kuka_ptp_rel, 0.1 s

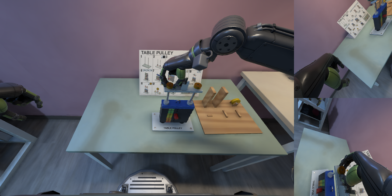R joints 106 50 -87 117 96 -63 17, 424 -91 294, 0 0 -100, 59 81 0, 18, tips 9 31 123, 24 64 124, 6 64 124, -10 41 58, -21 40 53. L joints 59 117 -49 126 117 -55 -14, 311 396 276, 0 -1 -100, -90 43 -1, 23, tips 15 -20 125, 15 -74 125, 6 -43 74, -10 -40 66, -21 -39 60. Torso joints 338. Base. Head 0 49. Camera 98 1 585, 66 0 -75, 0 -100 0

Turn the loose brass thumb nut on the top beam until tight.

R: PTP_REL {A1 0.54, A2 -0.19, A3 -0.47, A4 0.80, A5 -1.92, A6 -0.25, A7 4.16}
R: GRIP(3.3)
R: SET_ring({ring_x 0.1, ring_y 0.8, ring_z -1.9})
R: SET_little({little_x -0.3, little_y 0.8, little_z -1.2})
L: GRIP(23.0)
